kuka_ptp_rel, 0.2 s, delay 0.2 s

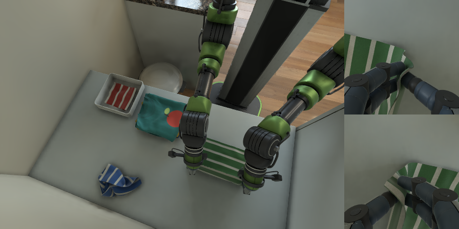R joints -9 11 81 14 -46 160, 618 -108 87, 12 5 -99, -91 -40 -13, 0, tips 0 -3 145, 12 3 147, -12 3 147. L joints -23 12 82 -36 -60 -137, 595 93 102, 10 14 -98, 96 23 13, 0, tips 0 3 145, 12 -4 146, -12 -4 148. Torso joints 767. Base. Camera 709 -109 831, -32 -20 -93, -43 90 -5

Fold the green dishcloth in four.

R: PTP_REL {A1 -0.12, A2 -3.13, A3 2.40, A4 0.68, A5 3.41, A6 -0.14}
R: GRIP(0.3)
L: PTP_REL {A1 -1.14, A2 -3.29, A3 2.38, A4 -2.20, A5 2.68, A6 2.54}
L: GRIP(0.2)
